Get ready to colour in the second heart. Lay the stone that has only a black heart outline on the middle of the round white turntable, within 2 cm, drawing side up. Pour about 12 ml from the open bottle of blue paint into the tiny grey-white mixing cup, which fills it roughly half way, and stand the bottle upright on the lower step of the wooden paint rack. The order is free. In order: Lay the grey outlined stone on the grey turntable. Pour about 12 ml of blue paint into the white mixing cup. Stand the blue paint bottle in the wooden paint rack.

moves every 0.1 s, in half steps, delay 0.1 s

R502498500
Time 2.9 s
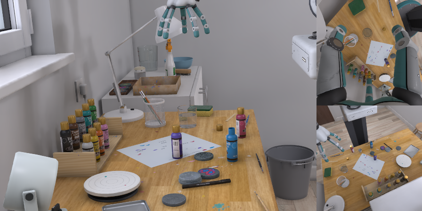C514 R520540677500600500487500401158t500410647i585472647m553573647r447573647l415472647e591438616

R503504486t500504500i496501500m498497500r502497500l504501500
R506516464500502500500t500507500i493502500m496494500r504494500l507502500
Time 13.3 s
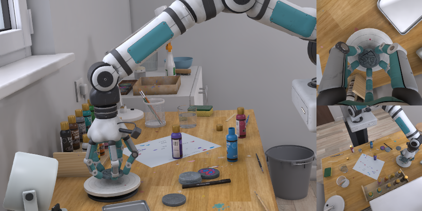C514 R461616542500600500400500503056t500463646i534489645m521528645r479528645l466489645e549507567

R502516502t500503500i495502499m498496499r502496499l505501499
R502508502t500501500i498501500m499499500r501499500l502500500
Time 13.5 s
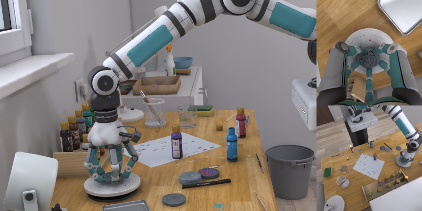C514 R461618542500600500400500503056t500463646i534489645m521528645r479528645l466489645e549508567

R502500502500500500500t500500499i501500500m500501500r500501500l499500500
Rt500499500
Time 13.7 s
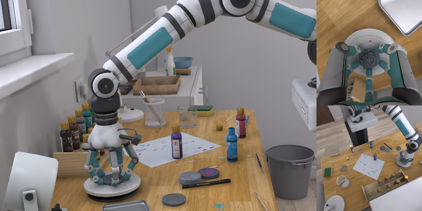C514 R461619542500600500400500503057t500462646i535489646m521529646r479529646l466489646e548508567

Rt500499500i501499500m501501500r499501500l499500500
Rt500499500i501499500l499499500
Rt500497500i503499500m501502500r498502500l497499500
Rt500497500i503499500l497499500
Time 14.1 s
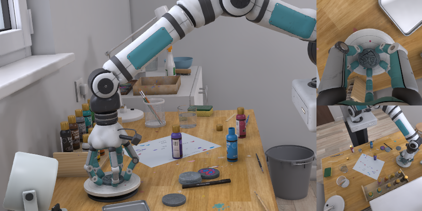C514 R461619542500600500400500503060t500460646i536488645m522530645r478530645l464488645e548508567

Rt500497500r498502500l497499500
Ri502499500m501501500r499502500l497499500
hold
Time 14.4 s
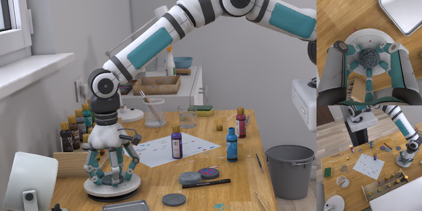C514 R461619542500600500400500503063t500458646i538488645m522531645r477531645l462488645e548508567

Rr499501500
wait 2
R502474502l500500501
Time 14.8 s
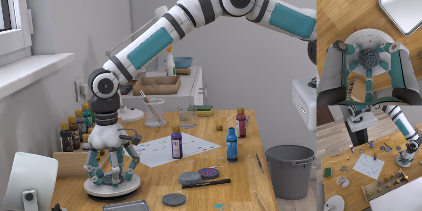C514 R461619542500600500400500503064t500458646i538487645m523531645r476532645l461487645e548508567

R506448504502502500500t500501500
R531438515508516502500i501500501m502502501r499501501l499500501
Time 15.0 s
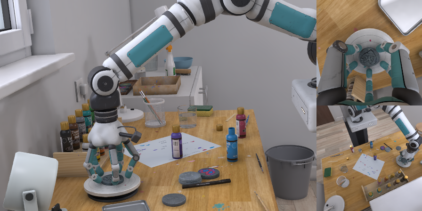C514 R462614543500600501400500503065t500458646i539487645m523531645r476532645l461487646e550506568

R559444527512528503500t500499501m501502501l500500501
R580458538516536503500m500501501l501500500
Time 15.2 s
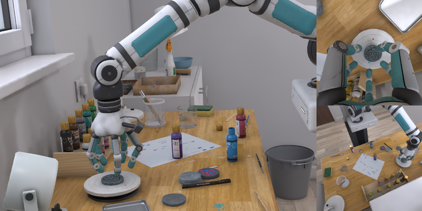C514 R468608545499600505401498514066t500458646i539487646m524532646r476533646l460487647e555497568

R588472544520542505500t500503500i495502499m497496499r503496499l506502499
R590482544522546507500t500501500i500500501m500500501r501500500l501500500
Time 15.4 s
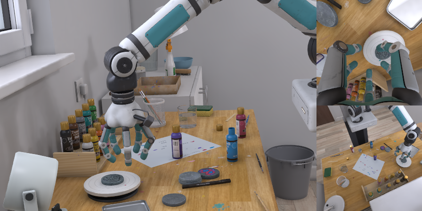C514 R477605550498599513404495529065t500458646i539487646m523532646r476533646l462488646e562490569

R592484542522546507500t500501500i499501500m499499500r501499500l502501500
R592484544520544509500i501500501m502502501r499501501l498499501
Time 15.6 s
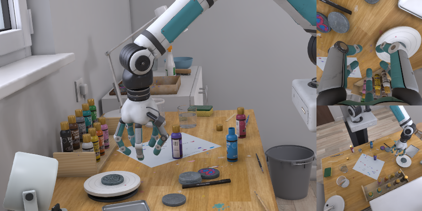C514 R487603555498598521411489545064t500459646i538488646m523532647r477532646l463488646e568484569

R590482544521542511500
R590482544521542513500
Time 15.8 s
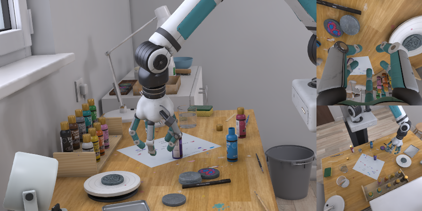C514 R497601560498596529420481557065t500459646i538488647m524532647r476533646l462488647e574479570

R592482544521544515500l499500500
R592482542521542517500
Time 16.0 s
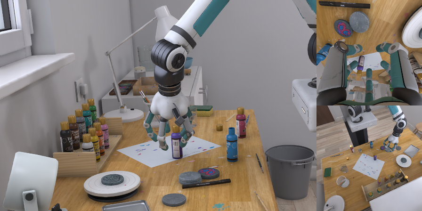C514 R507600565497593536432472568066t500459646i538488647m524533647r476533647l462487647e581475571

R590484542521542517500
R588484544521540519500
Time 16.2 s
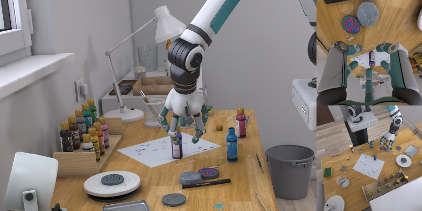C514 R517598570497590544445462575066t500459646i538488647m524533647r476533647l461487647e586471572

R586484542519538521500
R580484538517534521500
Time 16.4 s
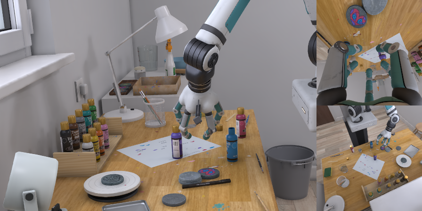C514 R527596574497586551460452578066t500459646i538488647m524533647r476533647l461487647e592469573

R572486535517532519500
R563490529515528517500
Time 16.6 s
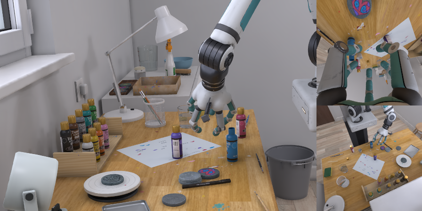C514 R535595578497582557473445579066t500459646i538488647m524533647r476533647l461487647e597467575

R555490525513522515500
R547492524511518514500
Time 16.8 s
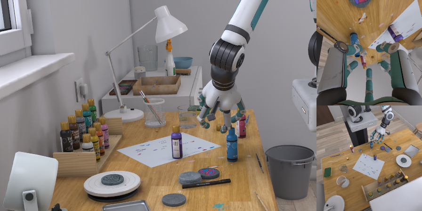C514 R539594581497580560482441578066t500459646i538488647m524533647r476533647l461487647e598466575

R539492520509516512500
R531494517506512508500
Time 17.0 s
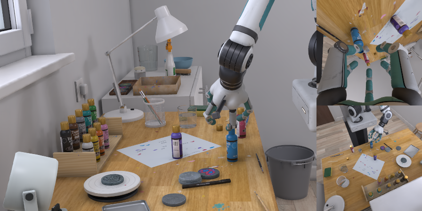C514 R545593584497577564492436577066t500459646i538488647m524533647r476533647l461487647e602465576

R525496513504510506500
R514498507502506504500
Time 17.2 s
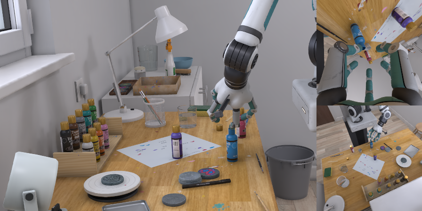C514 R548592585497576565496435576066t500459646i538488647m524533647r476533647l461487647e603465576

hold
hold
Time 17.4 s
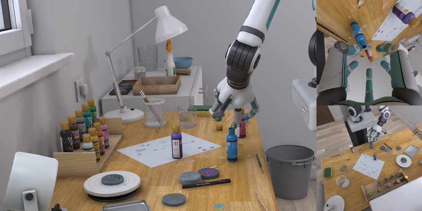C514 R548592585497576565497434576066t500459646i538488647m524533647r476533647l461487647e604464577

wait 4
R500500502
hold
hold
hold
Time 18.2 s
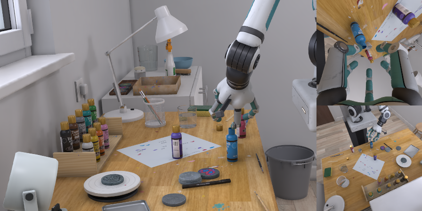C514 R548592585497576565497435576066t500459646i538488647m524533647r476533647l461487647e603465576

R502520502
R502544502
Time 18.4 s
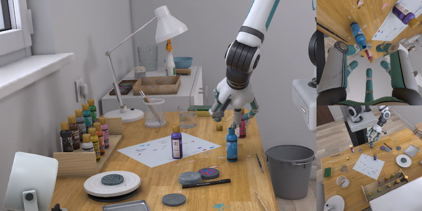C514 R548594585497576565497435576066t500459646i538488647m524533647r476533647l461487647e602465576

R502558502
R502560502
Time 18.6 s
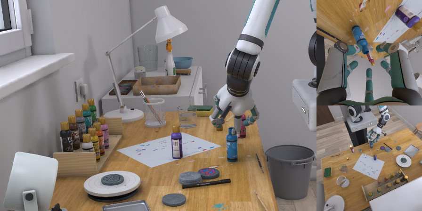C514 R548601585497575566497434575066t500459646i538488647m524533647r476533647l461487647e596467572

R502556502
R502550502
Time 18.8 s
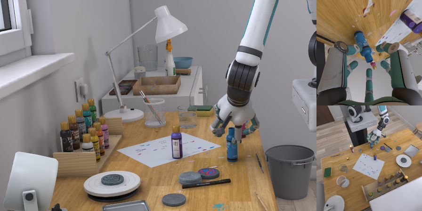C514 R548607585497575566497434575066t500459646i538488647m524533647r476533647l461487647e591470569

R502542502
R502536502
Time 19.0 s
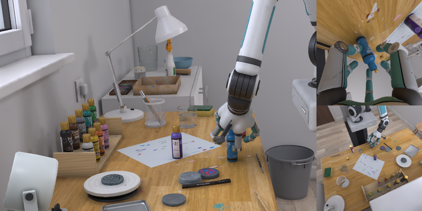C514 R548612585497575566497434575066t500459646i538488647m524533647r476533647l461487647e587473566

R502530500
R504522502
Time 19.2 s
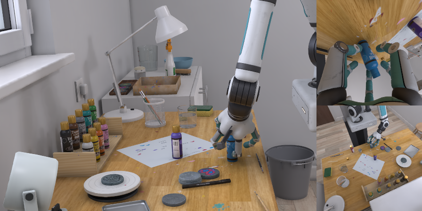C514 R548616585497575566497434575066t500459646i538488647m524533647r476533647l461487647e584475565

R502510502
R502502502
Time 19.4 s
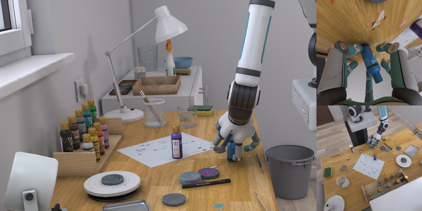C514 R548617585497575566497434575066t500459646i538488647m524533647r476533647l461487647e583475564

hold
Rt500501500i498501500m498498500r501499500l502501500
Rt500504500i495502500m496495500r503496500l505502500
Ri495502500l505502500
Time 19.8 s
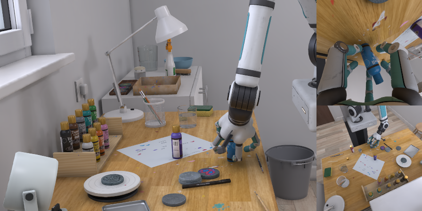C514 R548617585497576565497435576064t500459646i537488647m523532647r476532647l462488647e583475564

Rt500504501i494501500m496495500r503496500l505502500
Rt500504501i494501500m496495500r503496500l506502500
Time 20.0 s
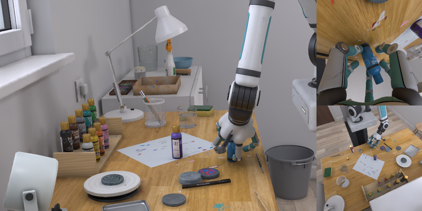C514 R548617585497576565497435576057t500462646i534489647m521529647r478529647l466489647e583475564

Rt500505500i494502500m497495500r503496500l506501500
Rt500506500i494502500m497495500r503496500l506501500
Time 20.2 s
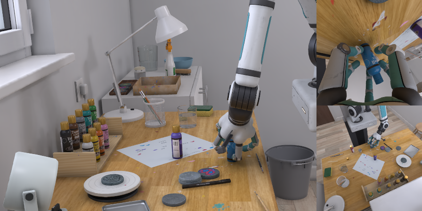C514 R548617585497576565497435576051t500465647i531490647m519526647r480527647l469490647e583475564

Rt500506500i494502500m496495500r503496500l506502500
Rt500506500i494502500m496495500r503496500l506502500
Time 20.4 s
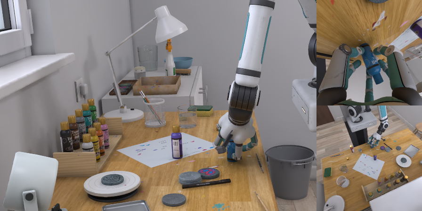C514 R548617585497576565497435576045t500469647i527491647m517523647r482525647l472491647e583475564

Rt500501499i494502499m499499499r503496500l506502499
Ri494502499r503496500l506502499
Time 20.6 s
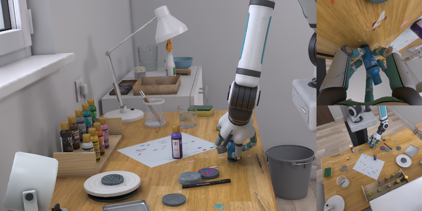C514 R548617585497576565497435576040t500471647i524492647m515521648r483523647l476492647e583475564

Ri495502500r500500499l503501500
Rt500502500i498501499m497497499r502497499l502501499
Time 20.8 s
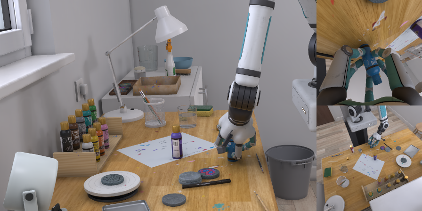C514 R548617585497576565497435576040t500470647i522493647m516522647r484522647l477492647e583475564

Rt500506498i493502496m494493497r505493496l507502496
Rt500506498i493502495m494492496r506492496l508503495
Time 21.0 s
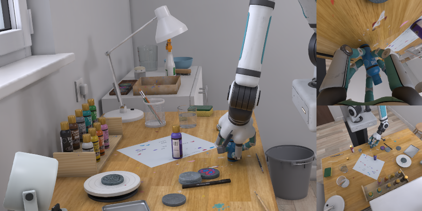C514 R548617585497576565497435576039t500471646i521493647m516521647r484522647l477493647e583475564

Rl508503496
Rm495494497r505494497
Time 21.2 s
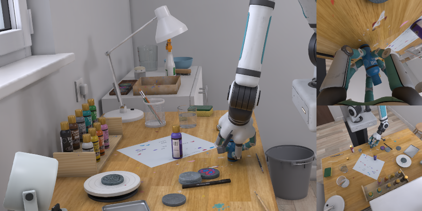C514 R548617585497576565497435576036t500473646i521493646m515520646r484520646l478493646e583475564

Ri493503497
R502498502
